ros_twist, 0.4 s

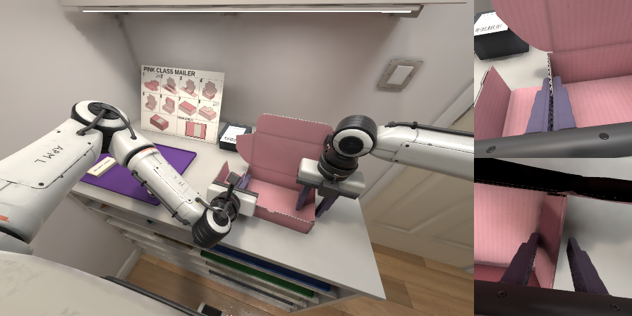R 438 -105 27, 0 1 -100, -7 -100 -1, 44. L 496 100 27, 90 -5 -43, -6 -100 1, 3. Base. Head 17 43. Camera 148 25 452, 70 22 -68, 30 -95 0

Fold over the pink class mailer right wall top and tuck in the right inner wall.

right_twist: {linear: {x: -0.001, y: 0.001, z: 0.000}, angular: {x: -0.02, y: 0.00, z: 0.00}}
right_gripper: {position: 0.004}
left_twist: {linear: {x: 0.000, y: 0.000, z: 0.000}, angular: {x: 0.00, y: 0.00, z: 0.00}}
left_gripper: {position: 0.000}
cmd_vel: {linear: {x: 0.000, y: 0.000}, angular: {z: 0.000}}
head: {pan: 0.00, tilt: 0.00}
